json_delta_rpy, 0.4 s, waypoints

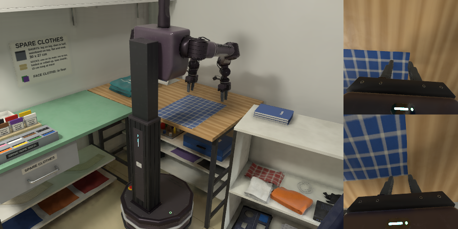R 577 -141 858, -1 -9 -100, 100 1 -1, 40. L 562 157 858, -1 8 -100, 100 0 -1, 40. Base. Camera -1178 -1075 1661, 70 57 -43, 64 -77 2

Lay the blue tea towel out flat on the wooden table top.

{"right": {"position": {"x": 17.6, "y": 1.1, "z": -1.0}, "rotation": {"roll": -1.1, "pitch": 0.2, "yaw": -0.5}, "grip": 0.39}, "left": {"position": {"x": 16.8, "y": 0.5, "z": -1.5}, "rotation": {"roll": 1.1, "pitch": 0.5, "yaw": 0.4}, "grip": 0.39}}
